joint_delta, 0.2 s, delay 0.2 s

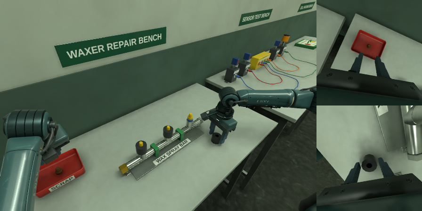R joints 68 43 -79 95 -105 87 -34, 474 -204 881, -1 1 -100, 100 -8 -1, 54. L joints 59 46 -37 80 -134 90 32, 613 399 1015, 44 14 -89, 29 -96 -1, 36. Torso joints 420. Base. Camera 193 275 1419, 68 -42 -60, -53 -85 -1

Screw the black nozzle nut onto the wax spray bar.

R489496494491491487491451 L500500500499500500500500 B500500500
